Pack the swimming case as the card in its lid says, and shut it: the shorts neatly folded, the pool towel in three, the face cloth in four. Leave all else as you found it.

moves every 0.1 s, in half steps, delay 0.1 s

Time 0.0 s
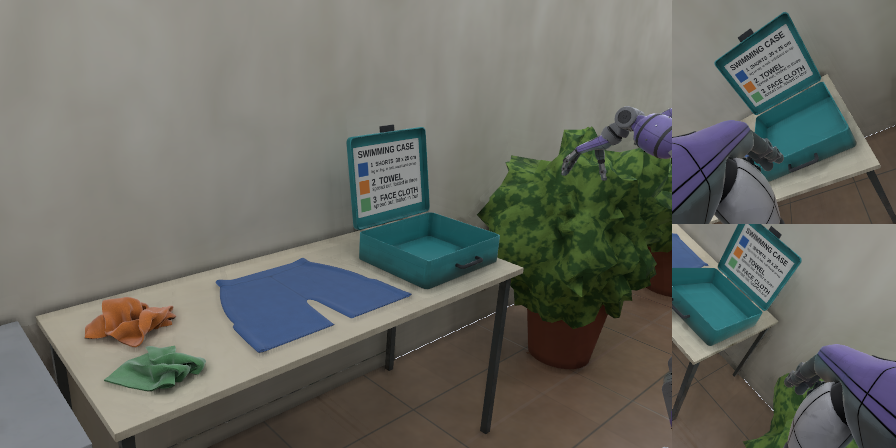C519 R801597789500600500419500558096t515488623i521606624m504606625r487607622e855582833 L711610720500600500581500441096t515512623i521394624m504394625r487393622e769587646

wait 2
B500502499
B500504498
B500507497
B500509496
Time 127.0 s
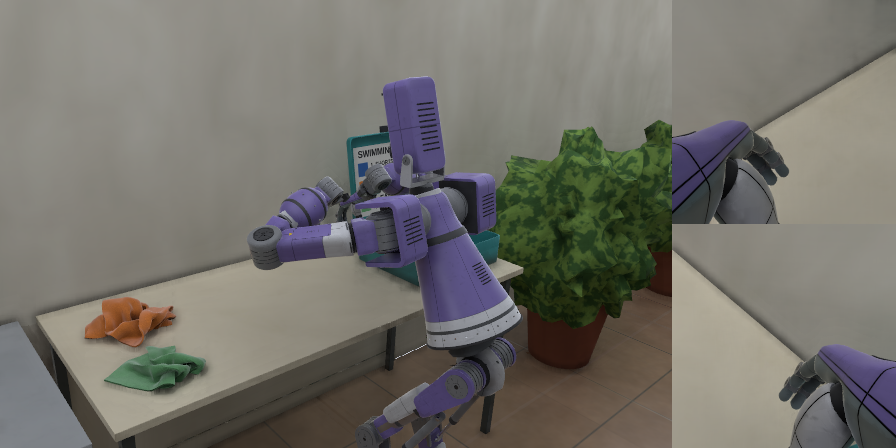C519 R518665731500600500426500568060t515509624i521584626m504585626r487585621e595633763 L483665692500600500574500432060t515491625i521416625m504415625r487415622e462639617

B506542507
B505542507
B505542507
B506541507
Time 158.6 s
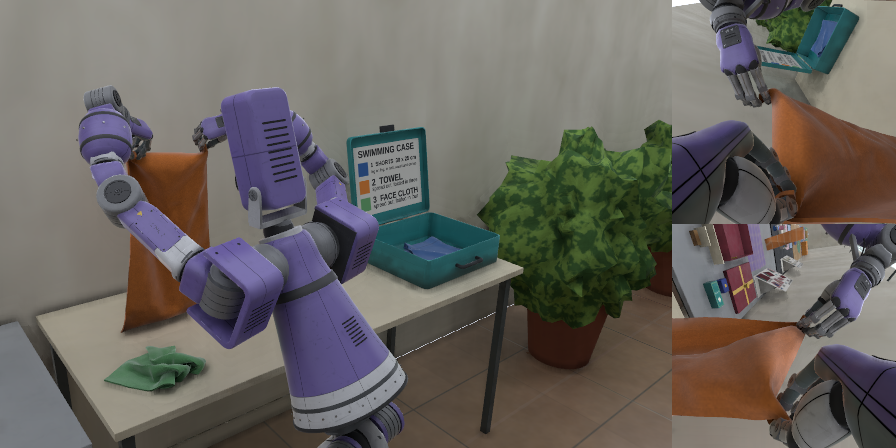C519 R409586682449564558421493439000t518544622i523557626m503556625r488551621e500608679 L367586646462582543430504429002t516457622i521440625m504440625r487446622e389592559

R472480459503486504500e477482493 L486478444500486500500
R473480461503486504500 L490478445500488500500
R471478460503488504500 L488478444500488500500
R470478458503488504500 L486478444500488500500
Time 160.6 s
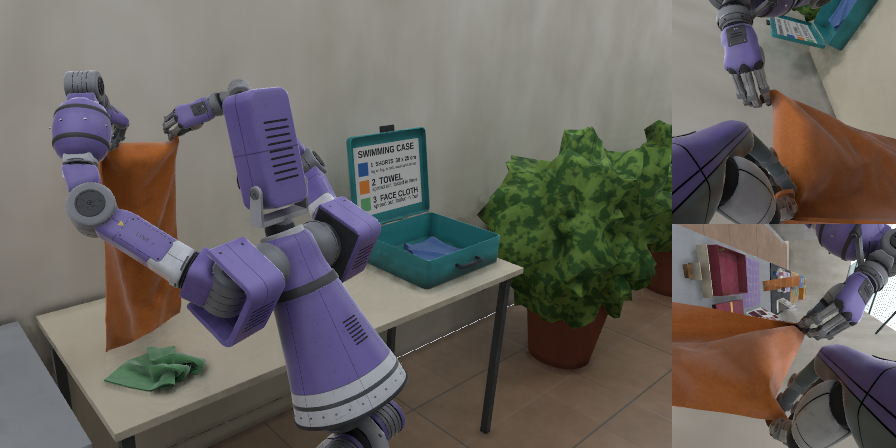C519 R393574663434558548438493422000t518545622i523557626m503556625r488551621e486599677 L362574619454582534447505415001t516457622i521440625m504440625r487446622e383590540

B507476488
B508474487
B509471486
B510468484
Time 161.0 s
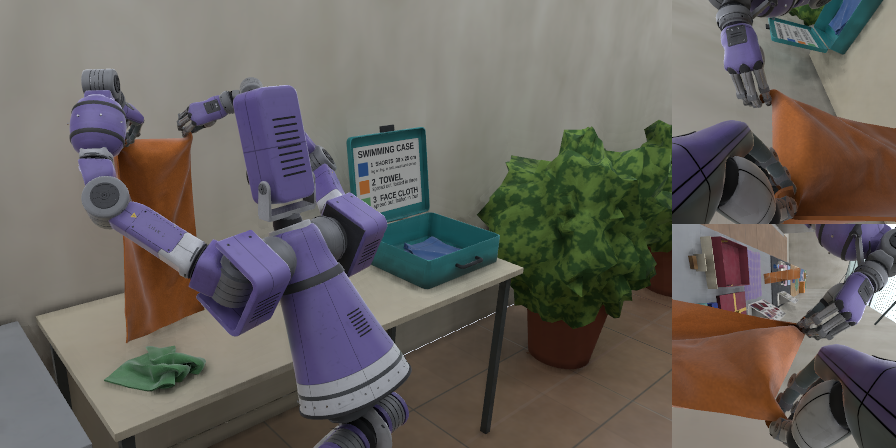C519 R401574676435558550435493424000t518545622i523557626m503556625r488551621e493599687 L367574633455582535444505417001t516456622i521440625m504440625r487446622e386590553

R502500501 B510465483
B510464482
B511463482
B512463481
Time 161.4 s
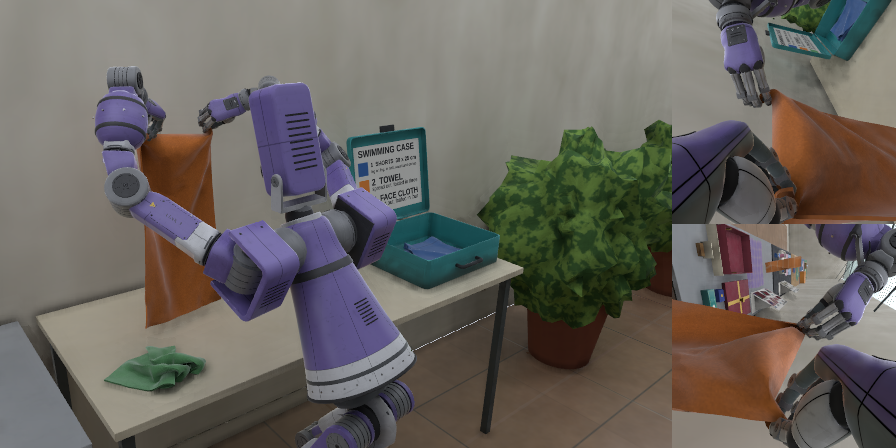C519 R412574695438558553431493428000t518544622i523557626m503556625r488551621e505599701 L377574654457582537440505420001t516456622i521440625m504440625r487446622e391590573

B512461481
B511461481
B511461481
B511463481
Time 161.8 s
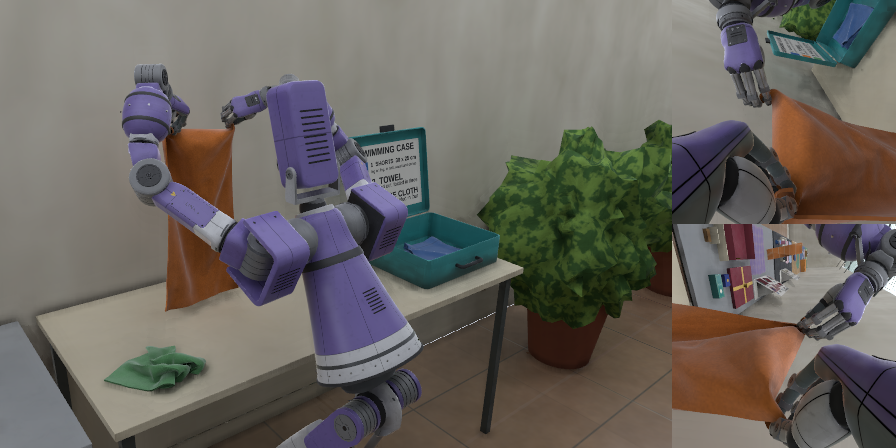C519 R426574716441558557427493432000t518544622i523557626m503556625r488551621e519599716 L388574677459582539436505423001t516456622i521440625m504440625r487446622e398590595

B511464482
B511465483
B510467484
B509469485
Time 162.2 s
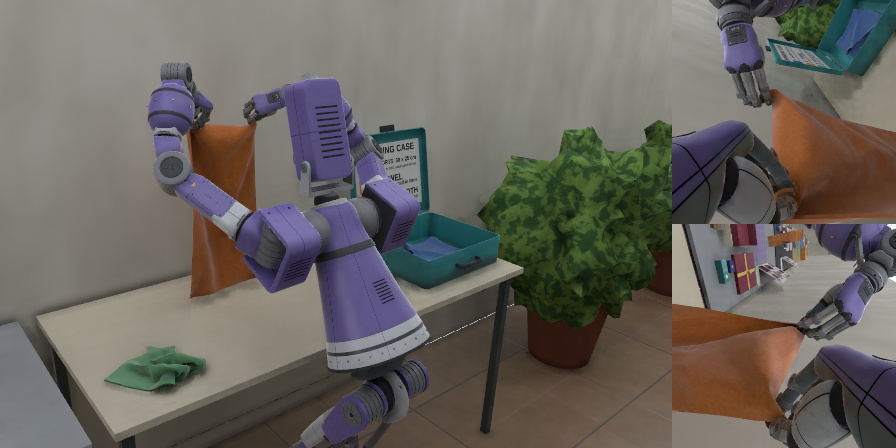C519 R440574735444558560424493436000t518544622i523557626m503556625r488551621e533599730 L400574698461582542432505427001t516456622i521440625m504440625r487446622e406590616

B508472486
B507475487
B506479489
B506482491
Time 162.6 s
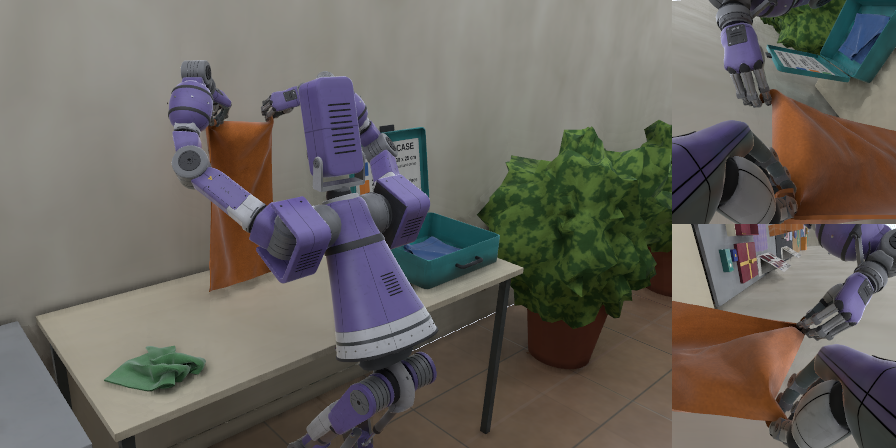C519 R452574749447558562421493439000t518544622i523557626m503556625r488551621e545599740 L411574714463582543429505430001t516456622i521440625m504440625r487446622e413590632

B505486493
B503490495
B502494497
hold
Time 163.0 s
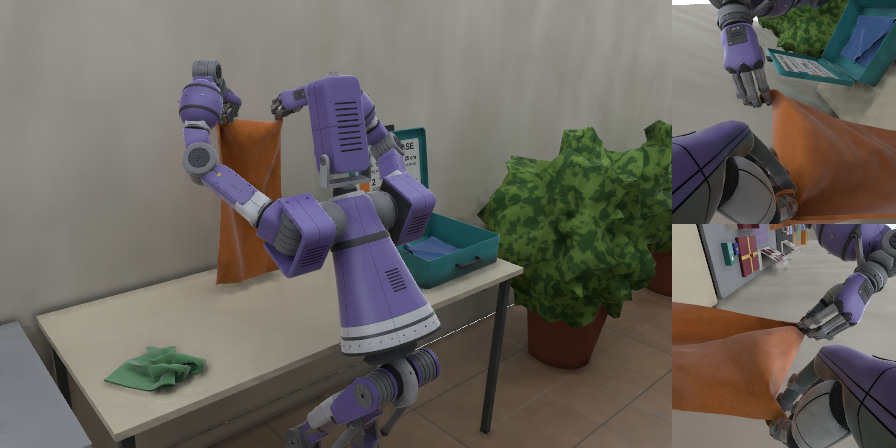C519 R459574757448558563420492441000t518544622i523557626m503556625r488551621e551599745 L417574723464582544427505432001t516456622i521440625m504440625r487446622e416590640

hold
hold
hold
hold
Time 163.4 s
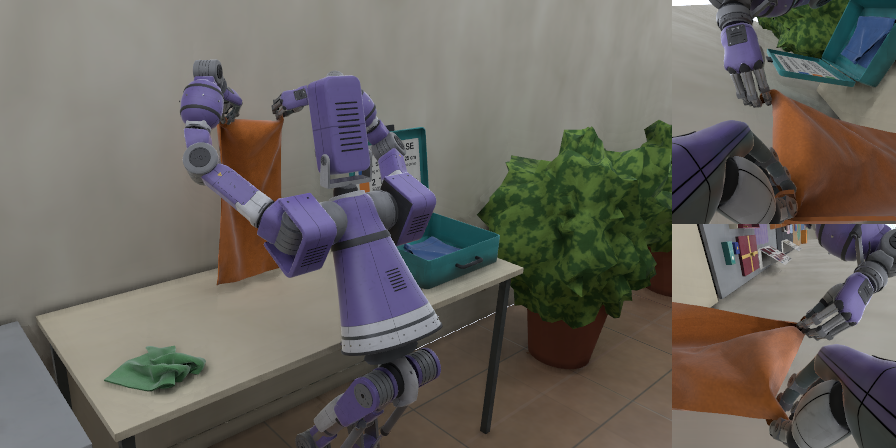C519 R459574757448558563420493441000t518544622i523557626m503556625r488551621e552599746 L417574723464582544427505432001t516456622i521440625m504440625r487446622e417590641

hold
L500500500
hold
hold
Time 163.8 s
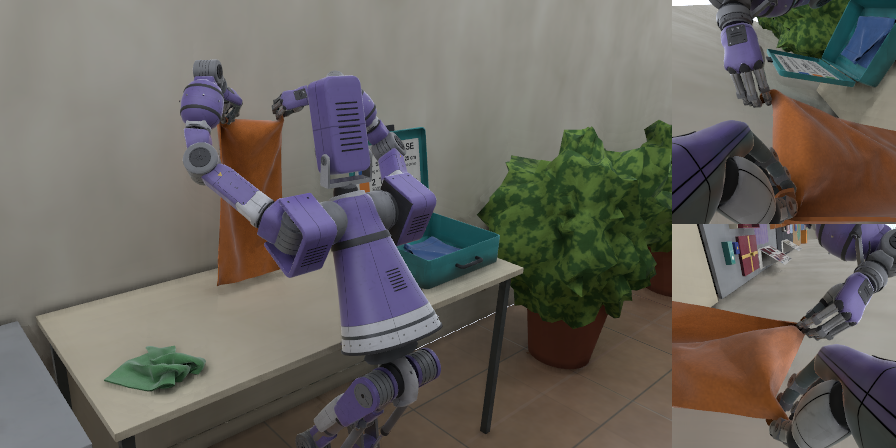C519 R459574757448558563420493441000t518544622i523557626m503556625r488551621e552599746 L417574723464582544427505432001t516456622i521440625m504440625r487446622e417590641

hold
hold
hold
hold
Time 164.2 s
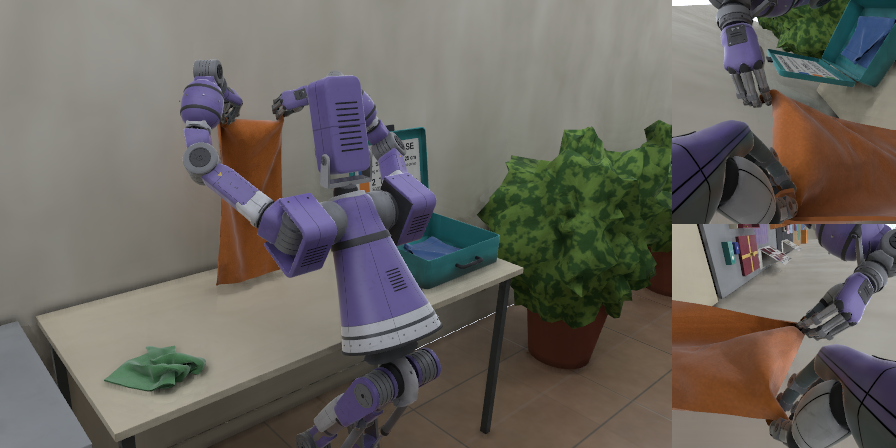C519 R459574757448558563420493441000t518544622i523557626m503556625r488551621e552599746 L417574723464582544427505432001t516456622i521440625m504440625r487446622e417590641

hold
hold
hold
hold
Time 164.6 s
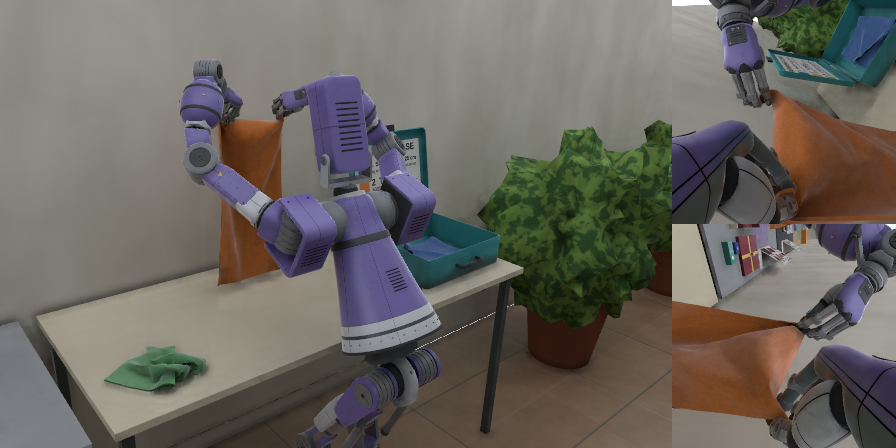C519 R459574757448558563420493441000t518544622i523557626m503556625r488551621e552599746 L417574723464582544427505432001t516456622i521440625m504440625r487446622e417590641

hold
hold
hold
hold
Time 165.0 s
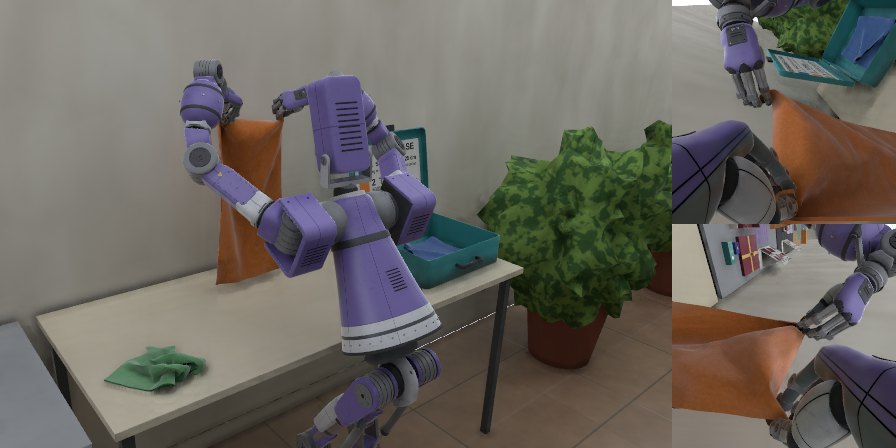C519 R459574757448558563420493441000t518544622i523557626m503556625r488551621e552599746 L417574723464582544427505432001t516456622i521440625m504440625r487446622e417590641

hold
hold
hold
hold
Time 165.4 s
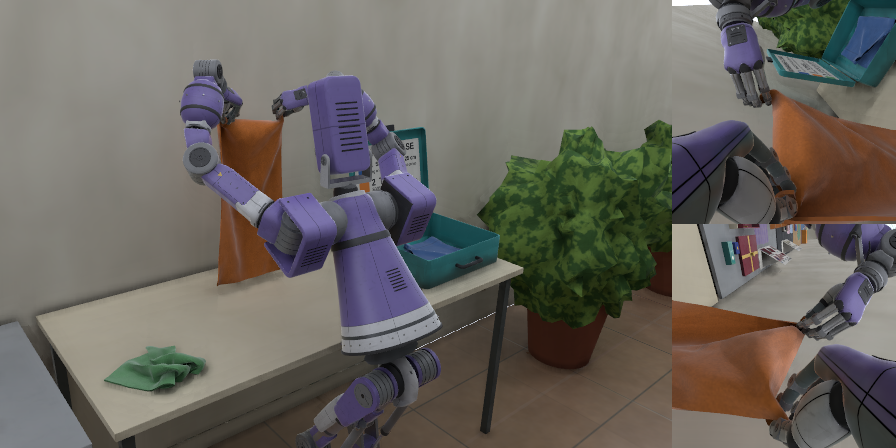C519 R459574757448558563420493441000t518544622i523557626m503556625r488551621e552599746 L417574723464582544427505432001t516456622i521440625m504440625r487446622e417590641

hold
hold
hold
hold
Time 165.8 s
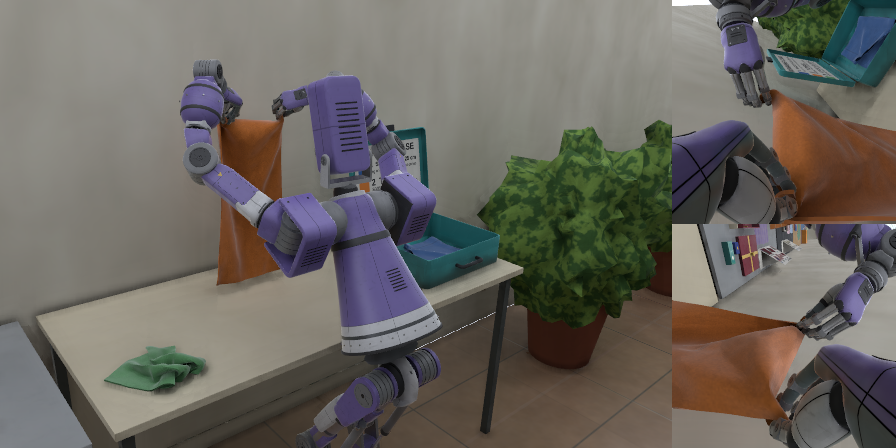C519 R459574757448558563420493441000t518544622i523557626m503556625r488551621e552599746 L417574723464582544427505432001t516456622i521440625m504440625r487446622e417590641

hold
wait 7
R489500512502500501500 L489500512504500502500
R479502528 L477502527506500505500
R474504534504500502500 L474504534508500506500
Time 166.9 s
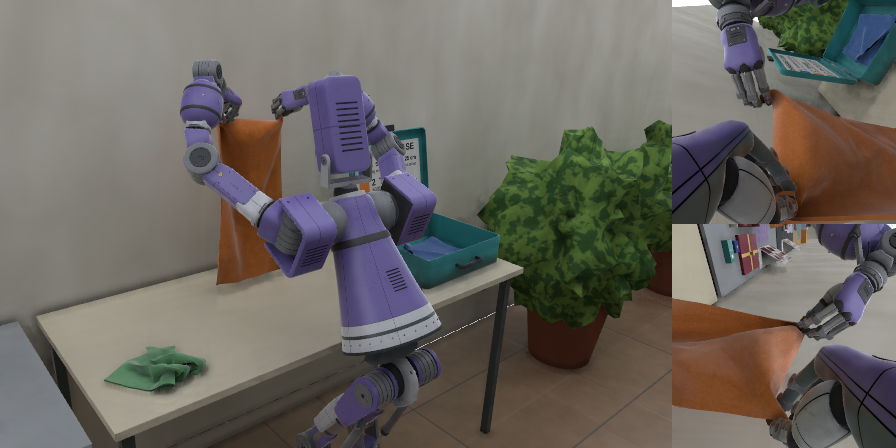C519 R458574759448557564420493441000t518544622i523557626m503556625r488551621e551599746 L416574725463581546427505432001t516456622i521440625m504440625r487446622e417590641

R475502532 L475504532508500506500
R475500532503502504500 L474500529510500507500
R476500530504502505500 L476500530510500507500
R475502532505500503500 L475502532508500506500
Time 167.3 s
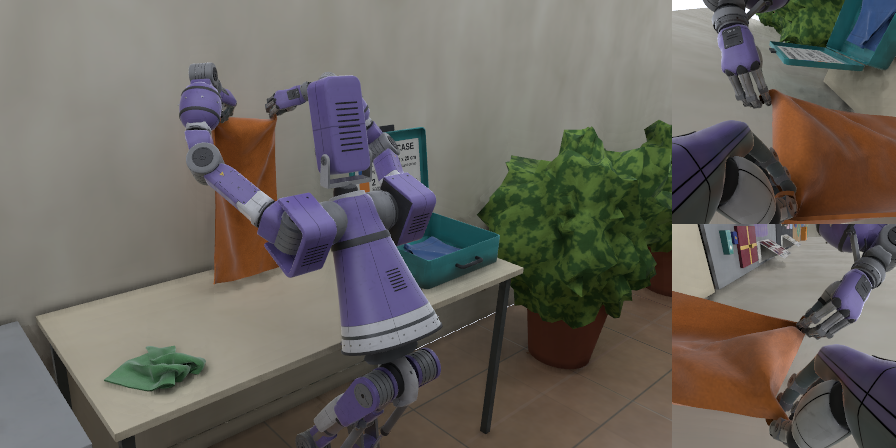C519 R452574766447555565419492441000t518544622i523557626m503556625r488551621e546600746 L410574732460576551426506433001t516456622i521440625m504440625r487446622e418591644

R476502533504500502500 L475502532508500506500
R475502532504500502500 L475502532508500506500
R476502530504502502500 L474502529510500507500
R479504528503502504500 L476504528510500507500
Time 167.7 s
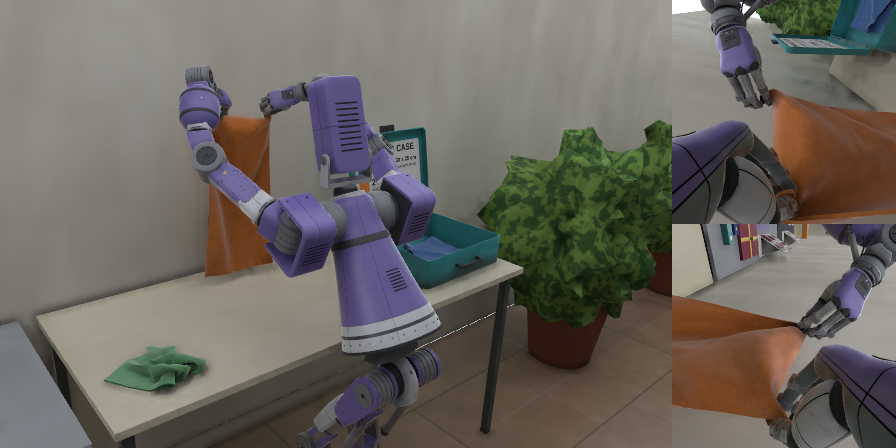C519 R446575773447552566420493441000t518544622i523557626m503556625r488551621e542600745 L404575739457571555426506433001t516456622i521440625m504440625r487446622e420591648

R481508524504500505500 L478508525508500506500
R485516521504500502500 L483514520
R489522517 L488520514500498500500
R494526508 L494526508496498498500
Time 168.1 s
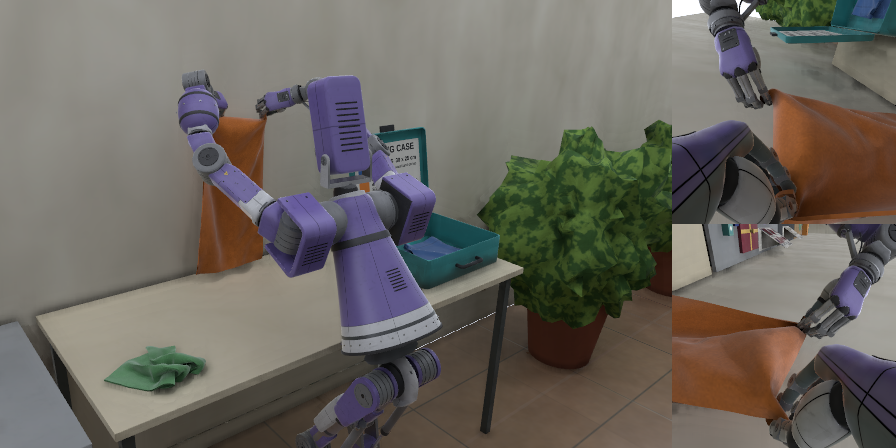C519 R443577778446550568419492441000t518544622i523557626m503556625r488551621e538602745 L400577744454568558426507434001t516456622i521440625m504440625r487446622e421592651

R498528504e514514507 L496528503495500497500
R503530499 L498528499494500495500
R505526494 L503526495492500494500
R506528492 L505528494490500493500
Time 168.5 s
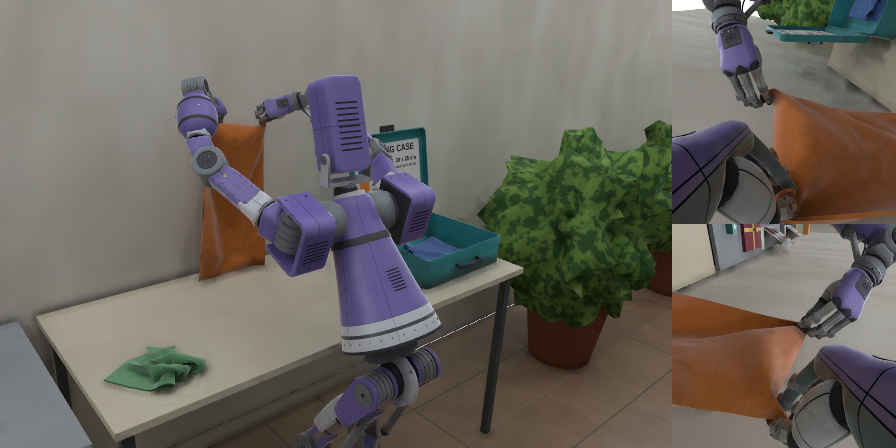C519 R442583778446550568419493441000t518544622i523557626m503556625r488551621e540605746 L400583745456571555426506433001t516456622i521440625m504440625r487446622e420595652

R509528491 L507524490491500491500
R510528489 L508526488491500491500
R512528486 L509526487488500492500
R513528484 L510528485487500491500
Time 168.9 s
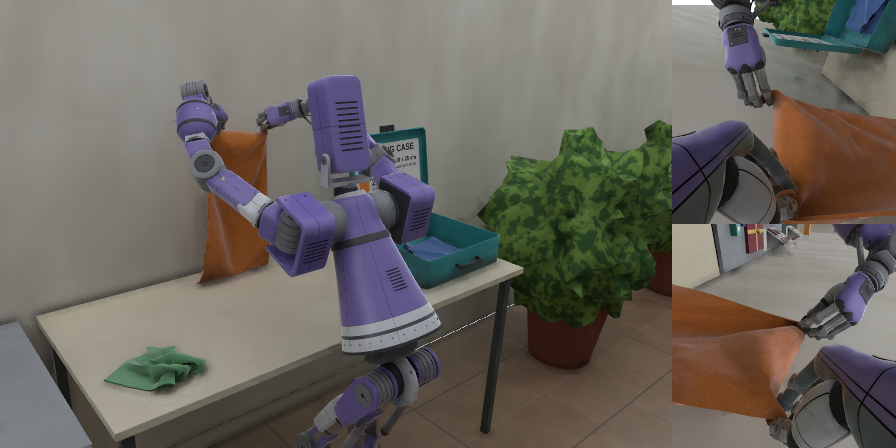C519 R444589776446550568419492441000t518544622i523557626m503556625r488551621e544609748 L402589742461577550426506433001t516456622i521440625m504440625r487446622e418597651

R515530483498500499500 L513526484486500488500e496500491
R517530480496500498500 L516528481484500487500e495502493
R518532478 L515528479482500486500
R518530478499500497500 L515530479482500486500
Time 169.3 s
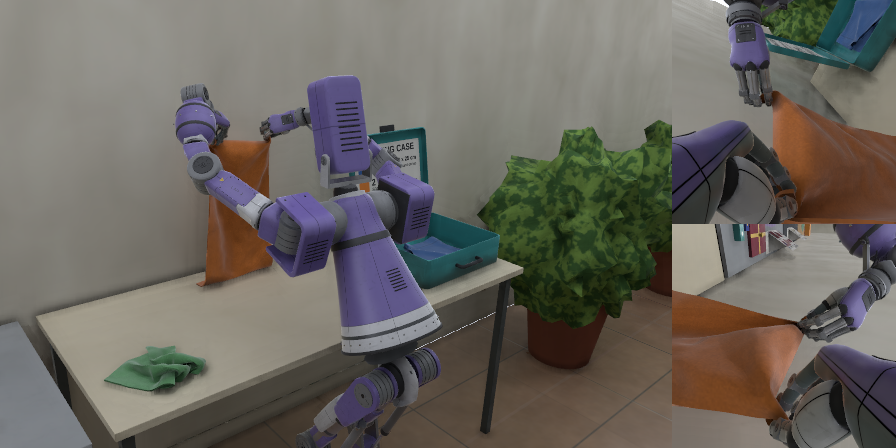C519 R447596772447551567419492442000t518544622i523557626m503556625r488551621e549614749 L405595738468585541427504432001t516456622i521440625m504440625r487446622e417599650

R518532478497500496500 L515532480482498486500
R518532478 L515532479484500487500
R521532477 L518532478485500486500
R519532476496498498500 L518530478484500487500
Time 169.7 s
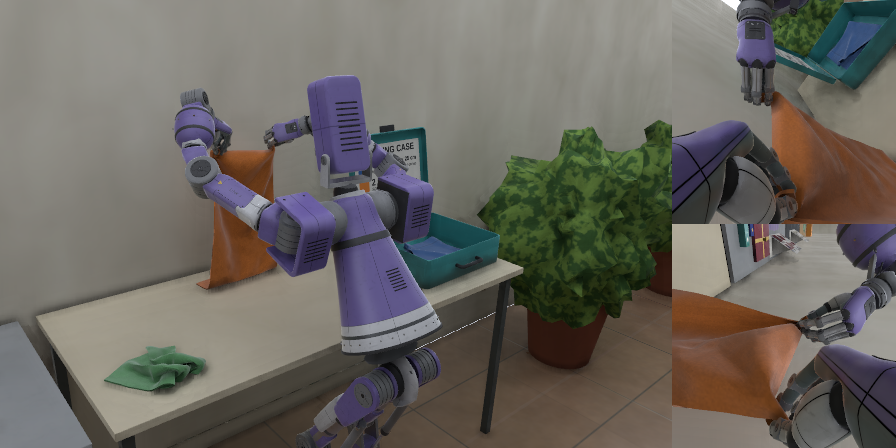C519 R451603767447552567419493442000t518544622i523557626m503556625r488551621e555617750 L409603733476593530427503432001t516456622i521440625m504440625r487446622e416601649

R522534475e530512499 L518534478486500488500
R522538475497500496500e532510499 L519536476486500488500
R521538472497500496500e530510498 L520536474486500488500
R521538472497500496500 L520536474486500488500
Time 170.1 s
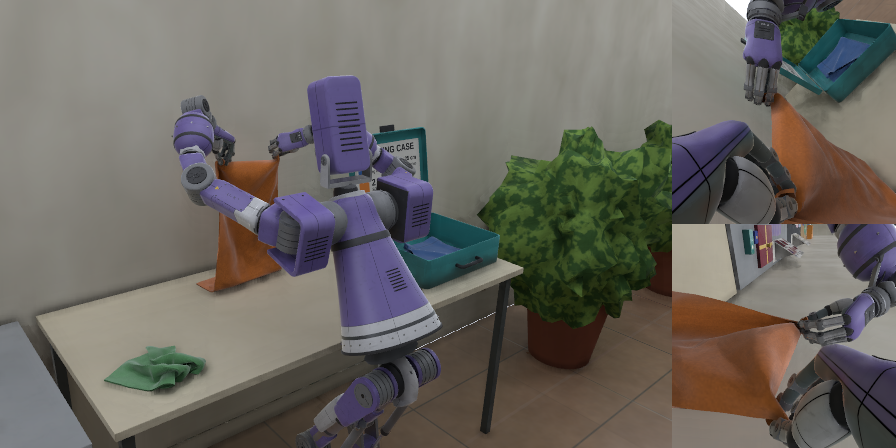C519 R456610761448554566419493442000t518544622i523557626m503556625r488551621e562621750 L413610728485597519427502431001t516456622i521440625m504440625r487446622e413606647

R522536475496500498500 L519536476486500488500
R522536475495500497500 L519536476486500488500
R523536473 L519536476486500488500
R520536474499500497500 L519536476488500492500
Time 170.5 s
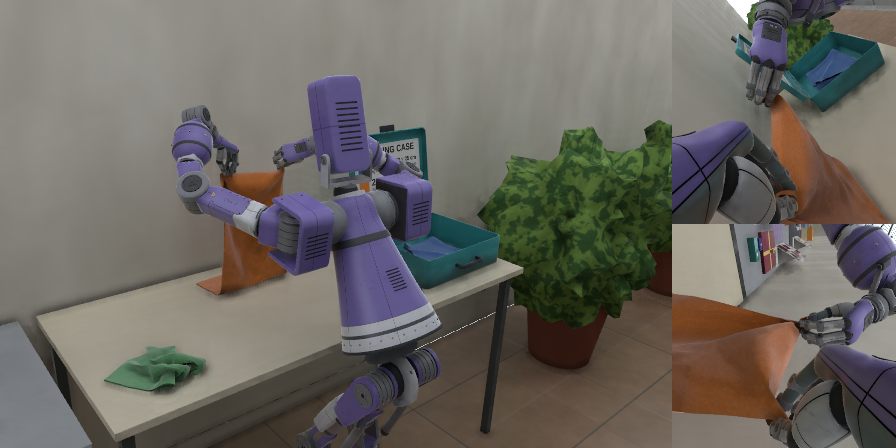C519 R460618756449557564419493442000t518544622i523557626m503556625r488551621e568624749 L418618722493599509428501431001t516456622i521440625m504440625r487446622e410611645

R520536474 L517536475490500493500e487522478
R520534474 L519534476490500493500e489522478
R520536474 L519534476491500491500e489520478
R522536475 L519536476490500493500e490522484
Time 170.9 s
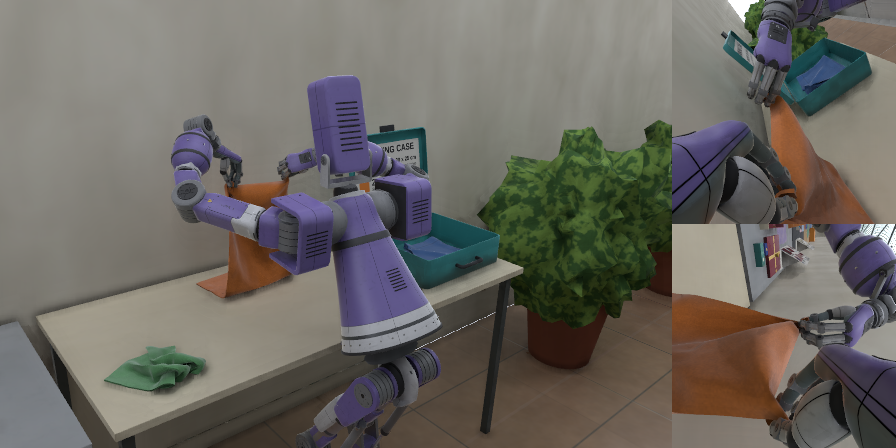C519 R465626750449557564419493442000t518544622i523557626m503556625r488551621e574627748 L422626717499600502428500431001t516456622i521440625m504441625r487446622e408616641

R521534477 L517534475490500493500e491522482
R520534474 L519534476490500493500
R518532478 L515532479490500493500
R512520486 L509522487494500495500
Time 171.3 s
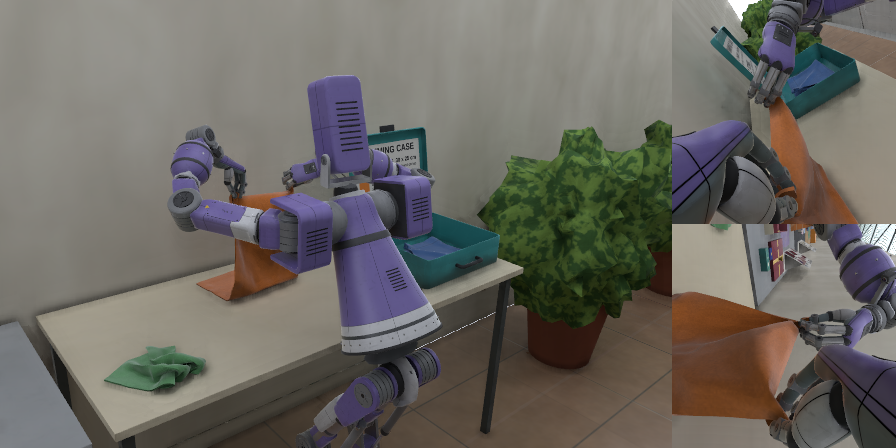C519 R469633745449557564419493442000t518544622i523557626m503556625r488551621e579629746 L427633711504600495427499431001t516456622i521440625m504441625r487446622e406621637

hold
hold
hold
hold
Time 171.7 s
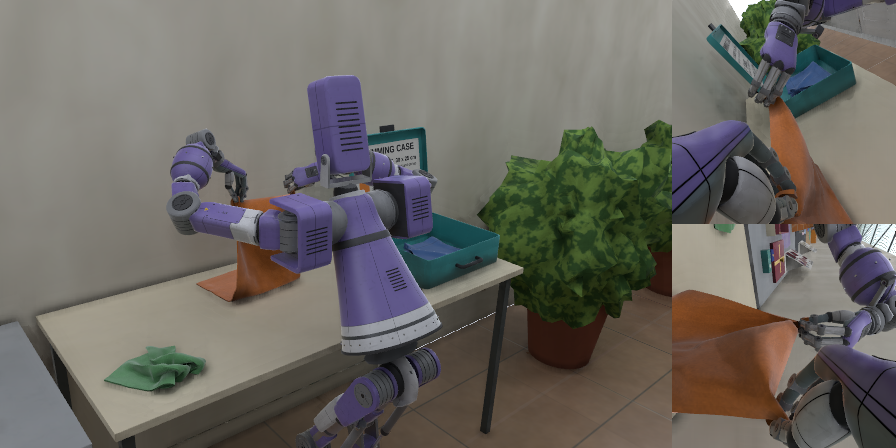C519 R470635743449557564419493442000t518544622i523557626m503556625r488551621e581630746 L427635710506600493428499431001t516456622i521440625m504441625r487446622e405623635

hold
R501500503
hold
hold
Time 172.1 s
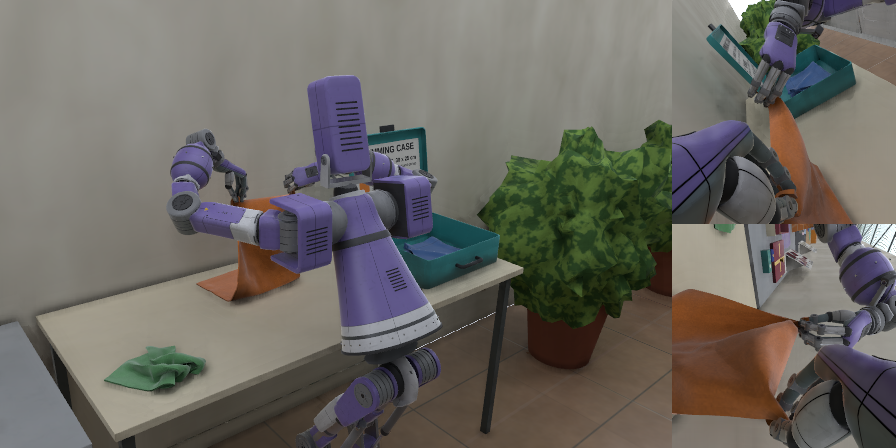C519 R470635744449557564419493442000t518544622i523557626m503556625r488551621e581630746 L427635710506600493427499431001t516456622i521440625m504441625r487446622e405623635

hold
hold
hold
hold
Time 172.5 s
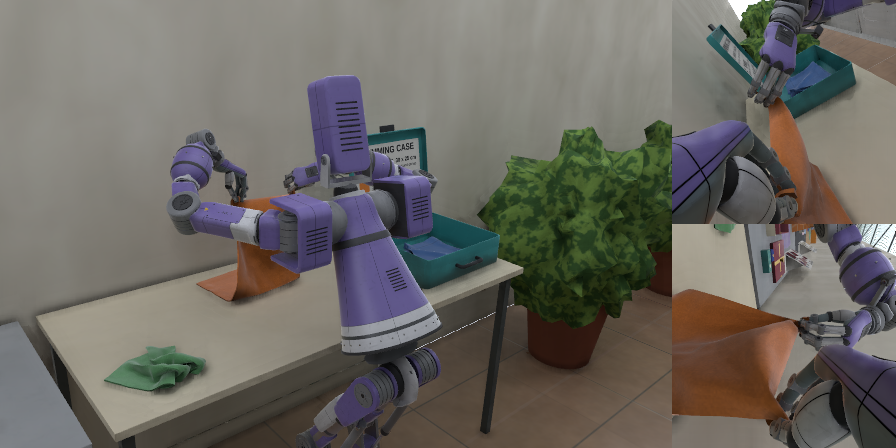C519 R470635744449557564419493442000t518544622i523557626m503556625r488551621e581630746 L427635710505600493427499431001t516456622i521440625m504441625r487446622e405623636

hold
hold
hold
hold
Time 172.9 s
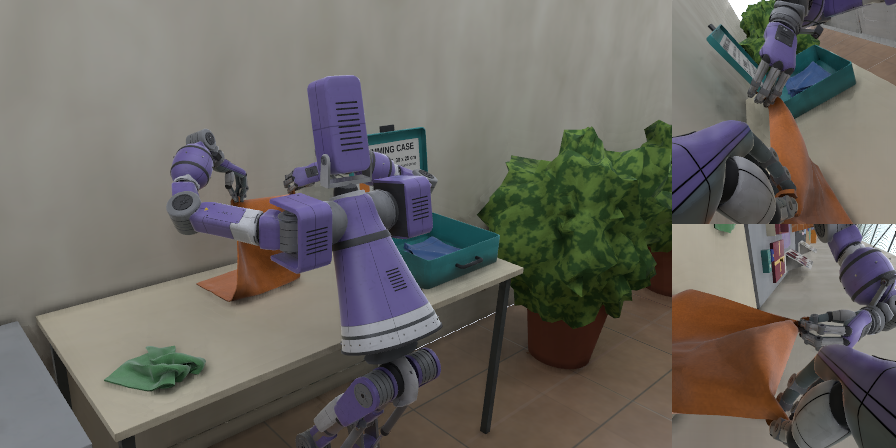C519 R470635744449557564419493442000t518544622i523557626m503556625r488551621e581630746 L427635710505600493427499431001t516456622i521440625m504441625r487446622e405623636

hold
hold
hold
hold
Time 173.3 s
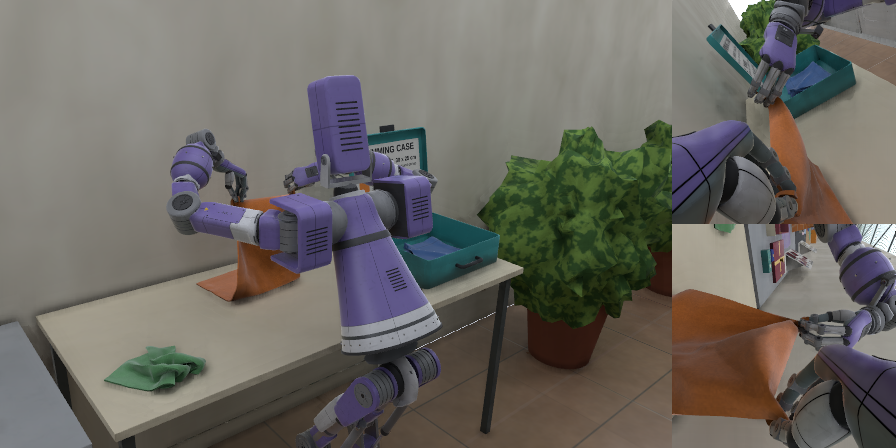C519 R470635744449557564419493442000t518544622i523557626m503556625r488551621e581630746 L427635710505600493427499431001t516456622i521440625m504441625r487446622e405623636

hold
hold
hold
hold
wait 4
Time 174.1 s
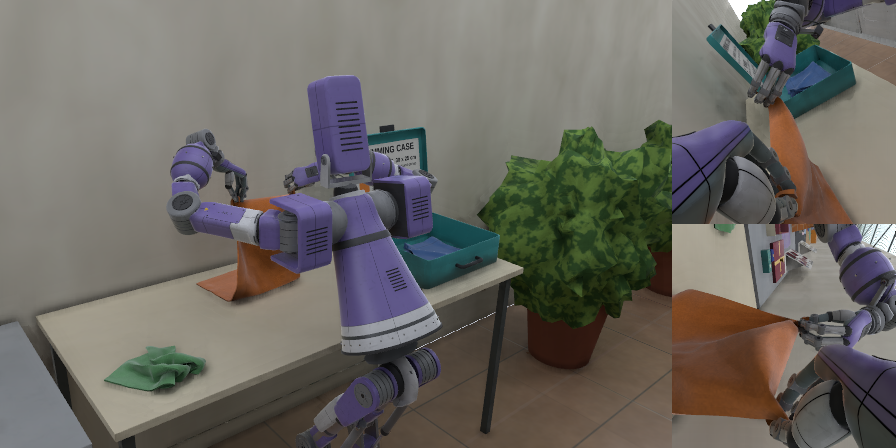C519 R470635744449557564419493442000t518544622i523557626m503556625r488551621e581630746 L427635710505600493427499431001t516456622i521440625m504441625r487446622e405623636

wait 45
R511514488496500498500 L511514488504500502500
R519528476492500494500 L520528474508500506500
R524534470490500493500 L524534465510500507500
R524532470490500493500 L524534465510500507500
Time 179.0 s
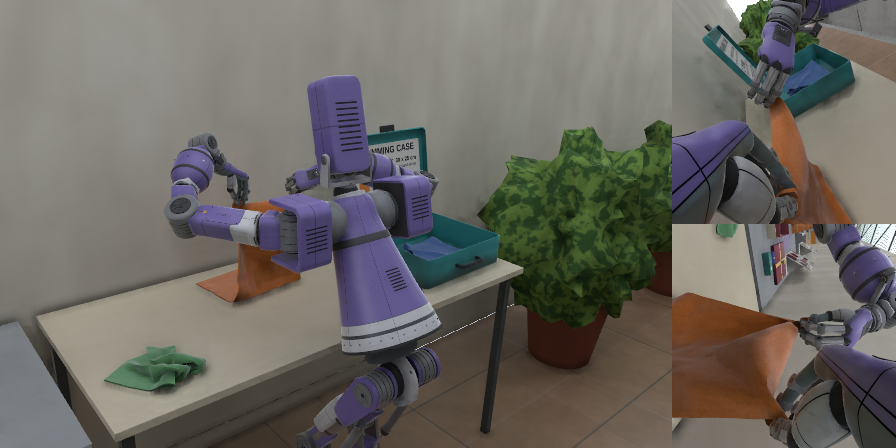C519 R472638741450560563419493442000t518544622i523557626m503556625r488551621e583630745 L429638708503600496427500431001t516456622i521440625m504441625r487446622e404625632

R524534472490500493500 L525536468508500506500
R523534473491500491500 L524536470508498506500
R523532473491500491500 L524534470508500506500
R520532474490500493500 L523534469508500506500
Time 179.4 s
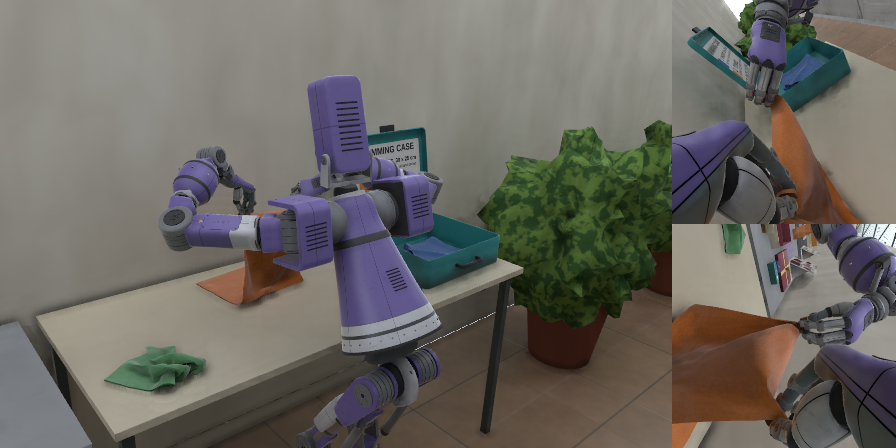C519 R477646735454567558418493443000t518544622i523557626m503556625r488551621e587631743 L435645701498600503428501431001t516456622i521440625m504441625r487446622e402630622

R512520486494500495500 L515520480504500505500
R505506496
hold
hold
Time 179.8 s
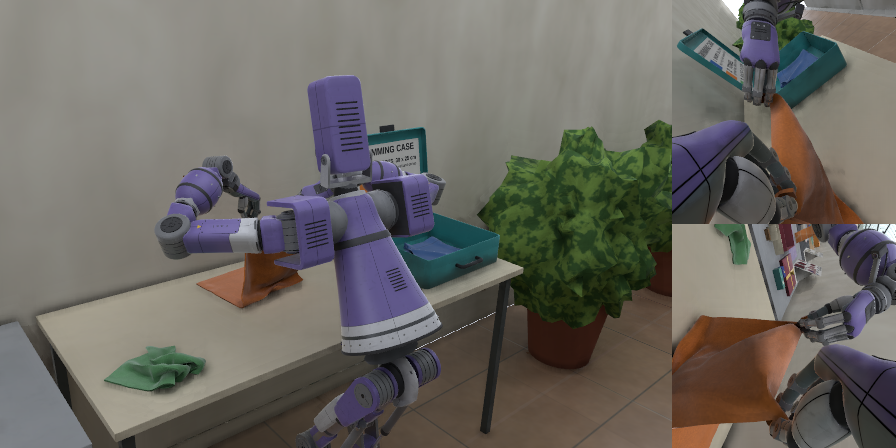C519 R480650731456571555418494443000t518544622i523557626m503556625r488551621e588632742 L438650697494600507427501431001t516456622i521440625m504441625r487446622e402633616

R500500500
L498500499
L497500501
R498500504 L495500504 B498500500
